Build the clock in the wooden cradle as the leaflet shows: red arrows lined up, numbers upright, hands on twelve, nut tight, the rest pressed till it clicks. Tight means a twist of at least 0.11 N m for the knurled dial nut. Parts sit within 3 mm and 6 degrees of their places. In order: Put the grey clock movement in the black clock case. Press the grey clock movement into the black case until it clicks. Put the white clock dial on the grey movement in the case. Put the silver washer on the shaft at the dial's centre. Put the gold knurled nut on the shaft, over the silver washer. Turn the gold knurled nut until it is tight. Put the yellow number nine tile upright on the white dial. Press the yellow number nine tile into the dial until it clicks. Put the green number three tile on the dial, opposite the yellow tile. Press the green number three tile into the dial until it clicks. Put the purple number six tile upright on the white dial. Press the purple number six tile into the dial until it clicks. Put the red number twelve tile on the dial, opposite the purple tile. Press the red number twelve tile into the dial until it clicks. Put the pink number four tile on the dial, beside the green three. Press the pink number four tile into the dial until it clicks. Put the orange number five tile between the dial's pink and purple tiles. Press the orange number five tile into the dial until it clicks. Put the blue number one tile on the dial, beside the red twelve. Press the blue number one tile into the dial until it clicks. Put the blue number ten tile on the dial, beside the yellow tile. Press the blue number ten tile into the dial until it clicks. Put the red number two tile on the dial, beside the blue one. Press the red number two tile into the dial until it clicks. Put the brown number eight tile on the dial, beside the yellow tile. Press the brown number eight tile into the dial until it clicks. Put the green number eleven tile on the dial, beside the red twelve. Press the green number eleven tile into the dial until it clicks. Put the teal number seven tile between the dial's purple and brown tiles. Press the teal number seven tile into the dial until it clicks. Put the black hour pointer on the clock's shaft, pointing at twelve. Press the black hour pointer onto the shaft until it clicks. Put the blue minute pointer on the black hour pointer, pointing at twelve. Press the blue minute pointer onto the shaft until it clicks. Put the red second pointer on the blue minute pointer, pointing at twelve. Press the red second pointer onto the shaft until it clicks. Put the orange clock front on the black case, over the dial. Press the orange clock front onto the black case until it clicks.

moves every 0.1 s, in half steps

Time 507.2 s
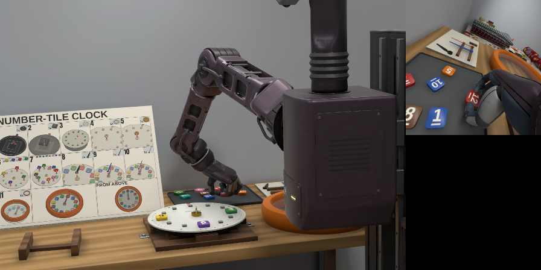C510 R509614691500597526600501496011t515522590i515556592m505537557r492533551l483533546e508522640

R495464482501432498500t500507498i501492497r500500498
R493464484501430498500t500508497i501491496m500500498r500500498l500500498
R492466486500430500500t501509496i502489495m500501498r500501498
R492470483500432500500t501511496i502488495l500501499
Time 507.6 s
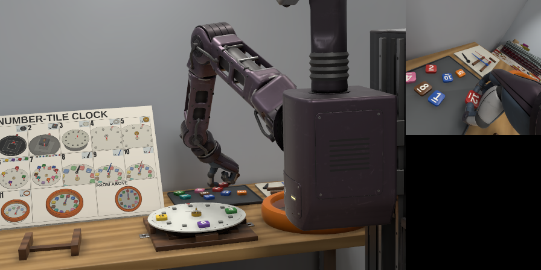C510 R507607688488596524589500545011t515522590i514556592m505537554r492533549l482533544e505509632

R491472480500434500500t501513494i503486493l500501499e479466458
R491478478498436499500r499501499e522464488
R491482478498438499500l500501499e569464518
R489486479500436500500
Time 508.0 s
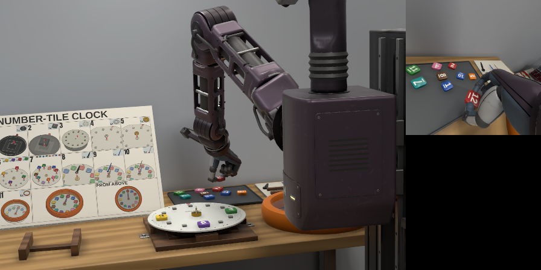C510 R505602684480597515560500580011t515522590i516555592m505538553r492535548l482534543e508501628

R486488477500432500500t501511495i501488494r500501499
R481488474500430500500t500509496i500490495e616490533
R480490471500430500500t500505498i500493497r500501499e625502534
R480494471502430501500e625514531
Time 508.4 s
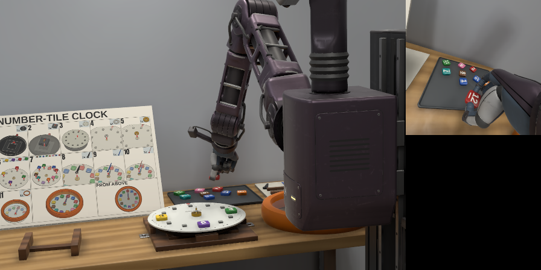C510 R502600678475597503516501599011t515522590i515556592m505538553r492536547l482535543e532497634

R480498471502430501500e611524527
R479498470500430500500e600530521
R478498467500430500500e588534515
R476500466499430502500e574538514
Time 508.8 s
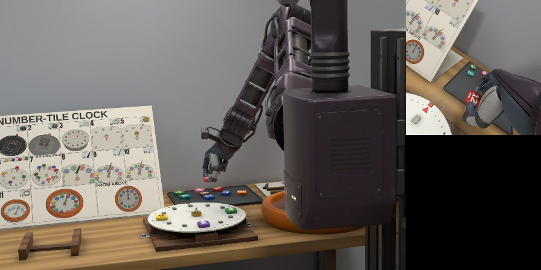C510 R498599672476597492467500594011t515522590i515556592m505538553r492536547l482535543e552503638

R475500468499430502500e556536512
R477502469500430500500e533532511
R479504470500430500500
R477506469500430500500
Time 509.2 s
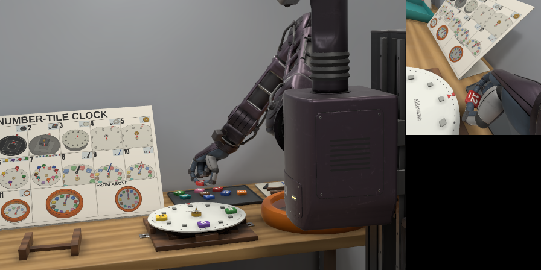C510 R494600666482597482429500571011t515522590i515556592m505538553r492536547l482535543e560509641

R477508469500430500500
R477510469500430500500e453508515
R479512470500430500500e437504514
R479514470500432500500e428508514
